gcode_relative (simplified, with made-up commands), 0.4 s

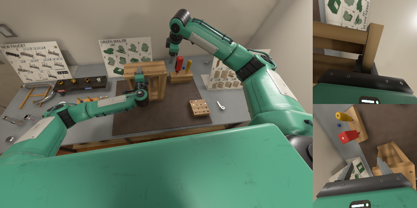R 703 -191 308, 29 1 -96, -93 23 -28, 75. L 638 15 277, 100 -1 0, 0 0 100, 18. Base. Head -9 58. Camera 125 -10 707, 52 -8 -85, -15 -99 0

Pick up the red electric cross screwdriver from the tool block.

T1 G91 G1 X12.3 Y-32.1 Z-20.1 A11.6 B-2.0 C-31.3 S75.1
T2 G91 G1 X0.0 Y0.0 Z0.0 A0.0 B0.0 C0.0 S0.0
